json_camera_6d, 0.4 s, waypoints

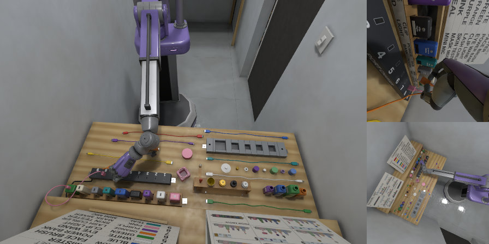R -315 219 810, -81 21 55, -17 81 -56, 0, tips 18 37 105, 18 63 104, 7 32 69, -8 28 64, -17 31 56. Base. Camera 891, -2 -55 -83
{"arm": {"position": [-0.315, 0.219, 0.810], "rotation": [0.562, 0.552, 0.616, -0.174, 0.807, -0.565], "gripper": 0.000, "thumb": [0.018, 0.037, 0.105], "index": [0.018, 0.063, 0.104], "middle": [0.007, 0.032, 0.069], "ring": [-0.008, 0.028, 0.064], "little": [-0.017, 0.031, 0.056]}, "base": [0.000, 0.000, 0.000]}

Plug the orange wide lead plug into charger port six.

{"arm": {"position": [-0.314, 0.241, 0.841], "rotation": [0.564, 0.550, 0.615, -0.167, 0.806, -0.568], "gripper": 0.000, "thumb": [0.018, 0.049, 0.097], "index": [0.020, 0.055, 0.099], "middle": [0.007, 0.032, 0.070], "ring": [-0.008, 0.028, 0.062], "little": [-0.017, 0.031, 0.058]}, "base": [0.000, 0.000, 0.000]}
